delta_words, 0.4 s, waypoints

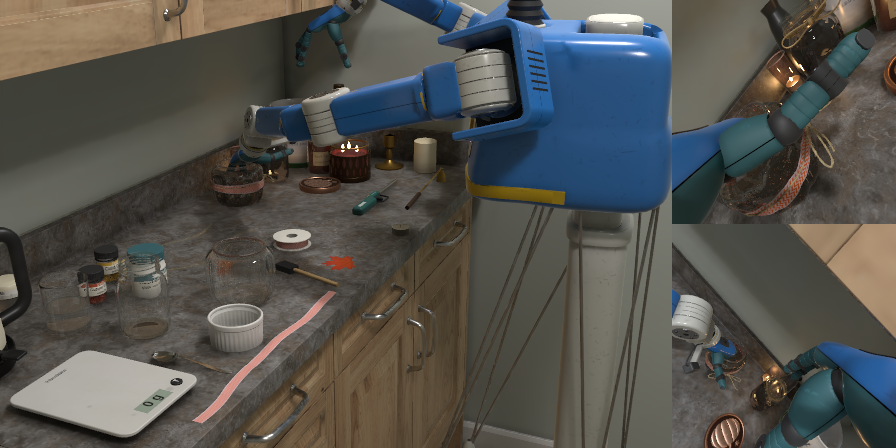R -35 327 2029, 0 100 0, -95 0 31, 96, tips 15 -12 123, 21 106 124, 4 106 125. L -225 626 1948, 1 100 -1, 64 -2 -76, 47, tips 123 -14 27, 17 -51 126, 3 -100 127. Camera 652, -1 34 94, 100 2 0

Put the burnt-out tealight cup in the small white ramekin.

R right 0 tipaway 0 L up 8 near 1 tipaway 1 tipleft 1 close 1t500500499i500498501m500503500
